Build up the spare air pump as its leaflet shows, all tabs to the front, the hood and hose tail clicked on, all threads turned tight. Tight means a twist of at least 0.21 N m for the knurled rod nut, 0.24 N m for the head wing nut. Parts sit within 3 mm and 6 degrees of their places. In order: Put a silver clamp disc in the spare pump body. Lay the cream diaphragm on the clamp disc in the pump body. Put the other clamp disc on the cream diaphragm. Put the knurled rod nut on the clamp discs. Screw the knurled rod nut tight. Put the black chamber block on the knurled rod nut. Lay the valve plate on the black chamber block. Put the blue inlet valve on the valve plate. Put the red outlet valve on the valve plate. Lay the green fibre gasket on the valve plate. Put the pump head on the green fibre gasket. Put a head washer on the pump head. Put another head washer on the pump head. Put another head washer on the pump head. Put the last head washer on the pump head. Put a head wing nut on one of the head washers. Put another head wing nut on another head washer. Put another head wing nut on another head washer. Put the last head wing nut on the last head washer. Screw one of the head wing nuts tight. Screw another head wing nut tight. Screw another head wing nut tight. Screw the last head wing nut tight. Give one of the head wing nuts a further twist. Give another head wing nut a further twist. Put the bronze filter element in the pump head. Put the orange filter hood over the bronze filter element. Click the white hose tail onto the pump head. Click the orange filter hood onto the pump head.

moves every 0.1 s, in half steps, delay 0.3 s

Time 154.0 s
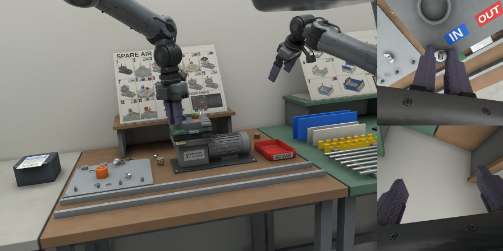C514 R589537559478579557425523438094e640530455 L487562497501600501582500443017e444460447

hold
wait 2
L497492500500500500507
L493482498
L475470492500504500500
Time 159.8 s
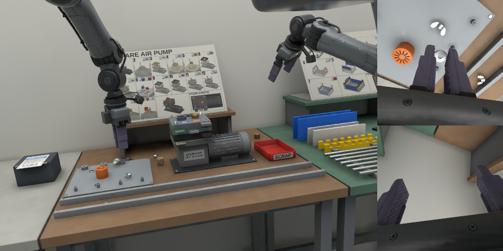C514 R589537559478579557425523438094e640530455 L445574490500600500552500414017e438460432

L574452565500522500500
L577460566500522500500
L581470567500522500500e540482574
L578480567500522500500
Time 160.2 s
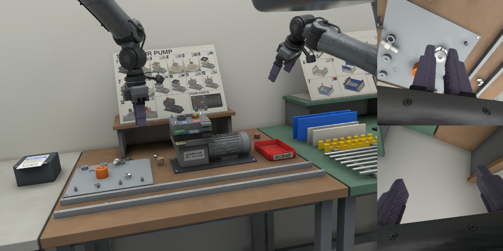C514 R589537560478579557425523438094e640530455 L461560504500600500538500408017e441454442

L564496556500518500500
L548508541502514499500
L528512523502508499500
L511512509500504500500
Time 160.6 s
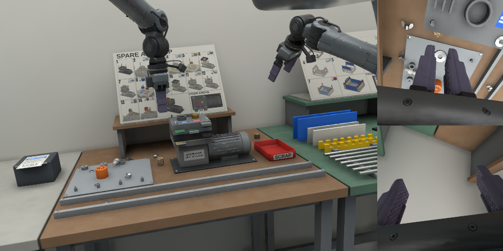C514 R590537560478579557425523438094e640529455 L478555519500600499522500403017e449451458

L501508502
hold
hold
L500504500
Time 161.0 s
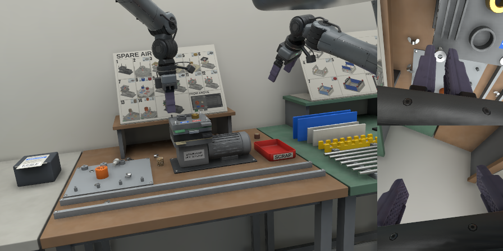C514 R590537559478579557425523438094e640529455 L483557523500600500517500401017e455453465

L500508500
L502512499
L502512499502500499500
L500514500
L499514498
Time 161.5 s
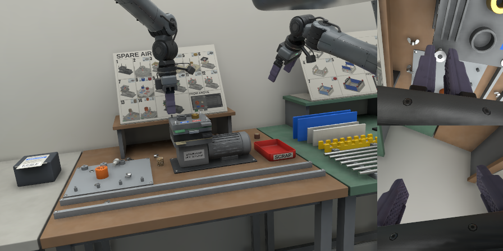C514 R589537559478579557425523438094e640529455 L483558523500600500517500401017e455454465

L500510500
L500506500
hold
hold
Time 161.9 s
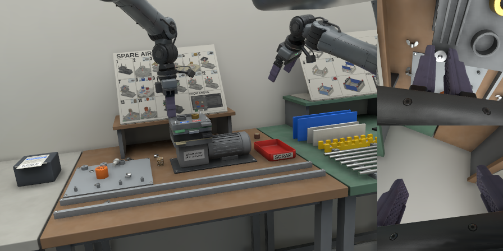C514 R589537559478579557425523438094e640529455 L483561523500600500517500401017e455455465

L500500500
hold
L500500500500500500510
L500500500500500500505
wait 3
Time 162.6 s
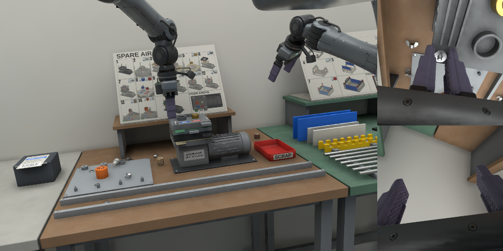C514 R589537559478579557425523438094e640529455 L483562523500600500517500401017e455456465

hold
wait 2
L499492498500498500511
L493482495500494500500
L477470485500482500500
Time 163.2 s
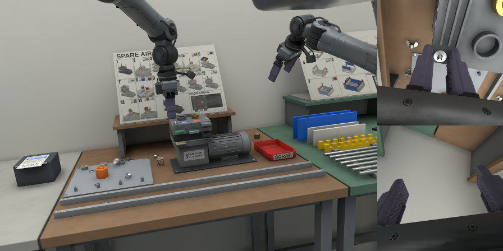C514 R589537559478579557425523438094e640529455 L483562523500600500517500401022e455456465

L460464471500468500500
L437468457500456500500
L422474446500450500500
L415486441500450500500
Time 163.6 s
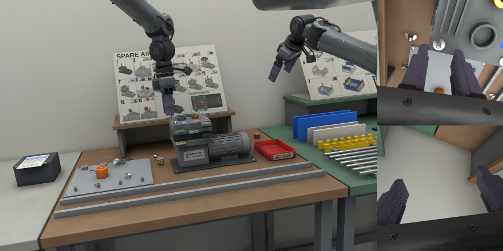C514 R590537560478579557425523438094e640529455 L480557520500600501527500404033e453454463

L413500438500452500500
L413514438499454498500
L414524439499458498500
L417534442500460500500
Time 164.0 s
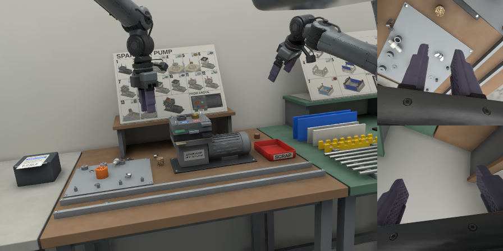C514 R589537559478579557425523438094e640529455 L463553508500600501560501420033e443451447

L421544444498460501500
L426554447498460501500
L430564452500462500500e497522471
L437574457501464502500
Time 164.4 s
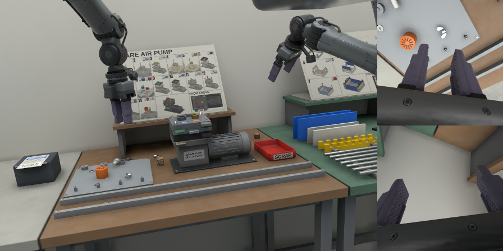C514 R589537559478579557425523438094e640529455 L446557497501600501580500441033e438454432

L445582463501464502500
L457586468500468500500
L466580476500472500500
L477560485501480502500
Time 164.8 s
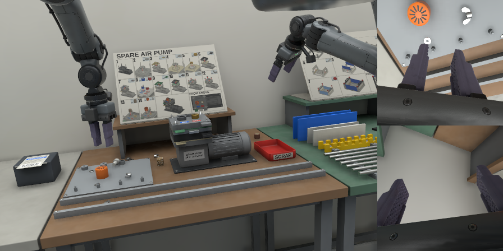C514 R589537559478579557425523438094e640530455 L430571486500600500594500467033e437460425

L487540490501488502500
L495520497500494500500
hold
hold
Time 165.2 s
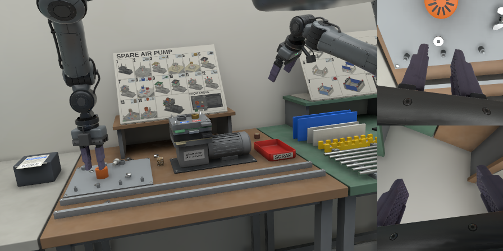C514 R590537559478579557425523438094e640530455 L422588480500600500599500488033e439469427

hold
L500516500
L500532500
L503542497
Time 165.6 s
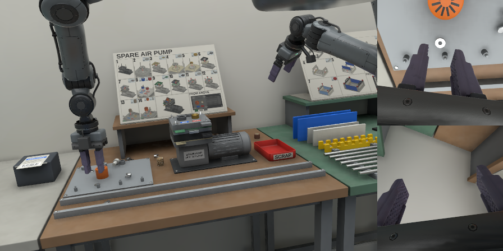C514 R589537560478579557425523438094e640530455 L422591480500600500600500491033e440471428

L502544499501500502500
L500534500
L500520500
hold
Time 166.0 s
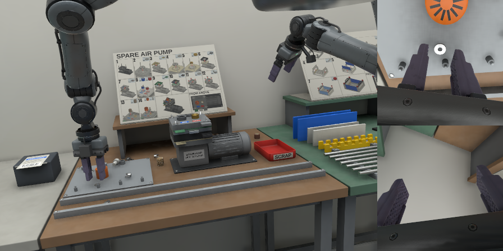C514 R589537559478579557425523438094e640530455 L422598479500600500600500490033e442475430

hold
L498500501
hold
hold
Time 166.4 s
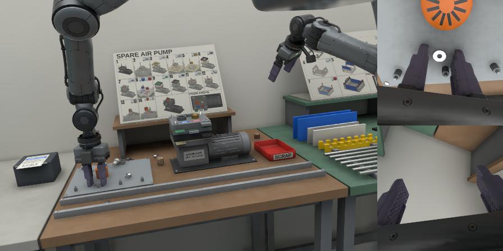C514 R589537559478579557425523438094e640530455 L422602479500600500600500490033e443478432

L500500500500500500480
hold
hold
hold
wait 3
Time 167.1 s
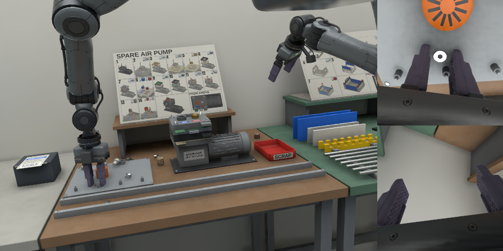C514 R589537559478579557425523438094e640530455 L422602479500600501600500490029e444478432

L500500500500500500494
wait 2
L500492500
L502480499
L506458500
L517438504
L531422508
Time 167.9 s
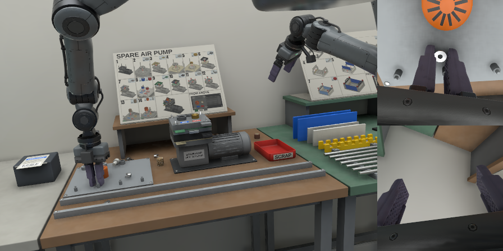C514 R590537559478579557425523438094e640530455 L422601479500600501600500490017e443478432

L546414511
L563414515e485452476
L572418517e490460488
L581428518e494470500
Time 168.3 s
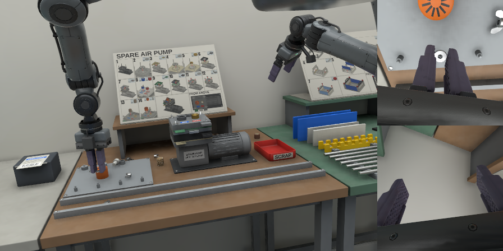C514 R589537559478579557425523438094e640530455 L424591480499600501600501491017e439470426

L588436520
L593444523
L597452525
L602460524
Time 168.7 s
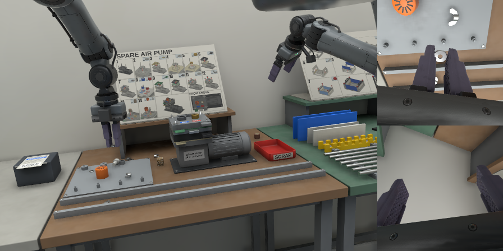C514 R589537559478579557425523438094e640530455 L441570484499600501600501490017e436461422

L603466525
L604474527
L607478527e521498571
L609484526e530480587
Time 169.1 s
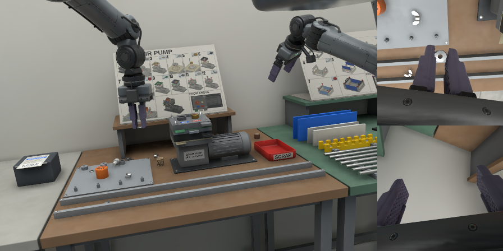C514 R589537559478579557425523438094e640530455 L460560488500600501600501491017e437458428

L609490526e538484591
L609496526e549486595
L605502524e554494588
L586508521e548506569
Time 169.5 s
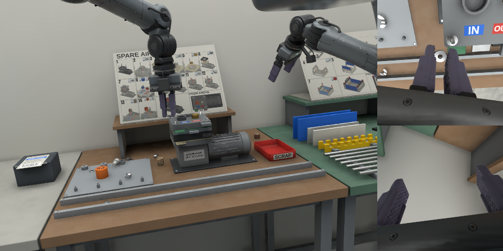C514 R590537559478579557425523438094e640530455 L486554495500600501600501490017e442457444

L563514515
L535516507
L514514504
L503508500
